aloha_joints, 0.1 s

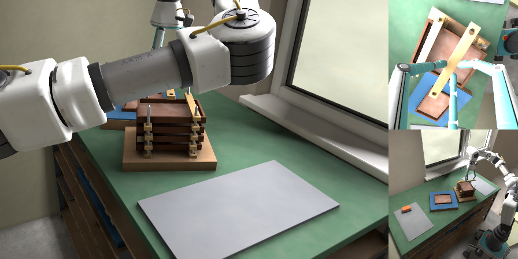R joints 121 35 -81 94 -74 108 100, 528 -87 1012, 1 -1 -100, -80 61 -2, 22, tips 0 -20 199, 14 8 198, -14 8 198. Torso joints 193. Base. Camera -26 -707 1290, 66 60 -44, 70 -71 8
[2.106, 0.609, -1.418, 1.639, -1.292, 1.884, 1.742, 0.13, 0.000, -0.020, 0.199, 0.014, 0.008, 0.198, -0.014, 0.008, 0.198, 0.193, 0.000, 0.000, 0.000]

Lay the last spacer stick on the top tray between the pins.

[2.102, 0.576, -1.410, 1.667, -1.270, 1.868, 1.800, 0.04, 0.000, -0.012, 0.197, 0.014, 0.003, 0.197, -0.014, 0.003, 0.197, 0.193, 0.000, 0.000, 0.000]
